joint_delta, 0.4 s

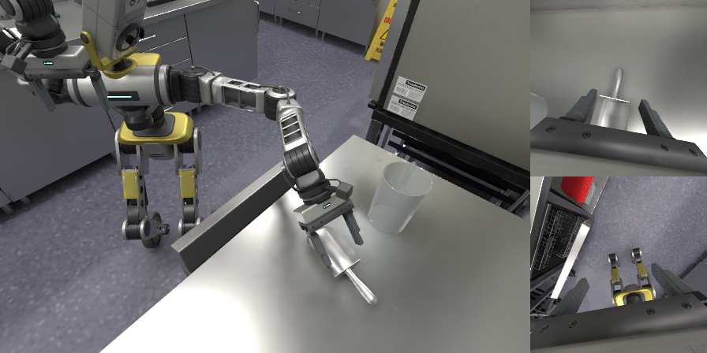R joints 153 4 -112 71 -27 100 -120, 341 17 1181, 0 0 -100, 0 -100 0, 110. L joints 98 64 -88 64 -119 63 30, 605 586 989, 59 42 -69, 47 -87 -13, 74. Torso joints 309. Camera 930 402 1558, -69 4 -72, 4 100 1

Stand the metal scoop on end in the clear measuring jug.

L433403507286544387410464
